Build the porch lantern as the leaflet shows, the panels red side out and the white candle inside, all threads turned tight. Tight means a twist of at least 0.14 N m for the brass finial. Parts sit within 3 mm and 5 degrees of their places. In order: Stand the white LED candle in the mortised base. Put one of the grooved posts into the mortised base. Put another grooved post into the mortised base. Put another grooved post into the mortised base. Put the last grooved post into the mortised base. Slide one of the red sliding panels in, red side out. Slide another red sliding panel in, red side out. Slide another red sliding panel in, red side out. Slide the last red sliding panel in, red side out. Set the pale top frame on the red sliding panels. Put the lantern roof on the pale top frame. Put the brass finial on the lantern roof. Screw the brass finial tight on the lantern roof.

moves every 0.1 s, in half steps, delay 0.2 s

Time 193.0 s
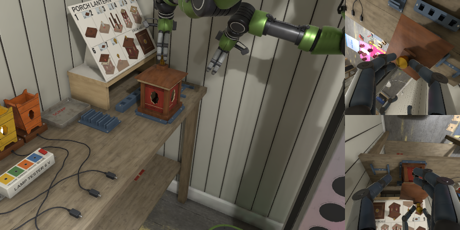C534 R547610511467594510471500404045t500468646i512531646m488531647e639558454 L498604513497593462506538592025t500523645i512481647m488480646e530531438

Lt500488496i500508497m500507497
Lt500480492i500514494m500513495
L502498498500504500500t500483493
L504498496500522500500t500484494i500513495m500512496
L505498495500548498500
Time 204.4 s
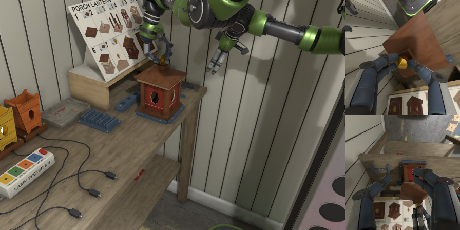C534 R547610511467594510471500404045t500468646i512531646m488531647e639558454 L497604512538592507409538483019t500520644i512483646m488483646e528535434

hold
L500498496502516500500
hold
hold
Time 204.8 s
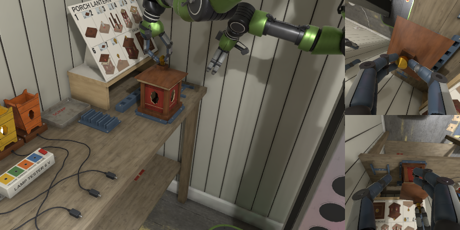C534 R547610511467594510471500404045t500468646i512531646m488531647e639558454 L497604512536593491409538520019t500520644i512483646m488483646e527534435

hold
Lt500489497i500510497m500509497
L502496498t500496499i500503499m500503499
Lt500501500i500499500m500499500
Lt500502500i500498500m500498500
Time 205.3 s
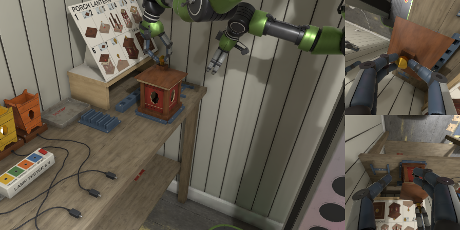C534 R547610511467594510471500404045t500468646i512531646m488531647e639558454 L497604512537593492410538521023t500521645i512482646m488481646e527534435

Lt500503500i500497500m500497500
Lt500504500i500496500m500496500
Lt500506500i500493500m500493500
Lt500504500
hold
Li500498500
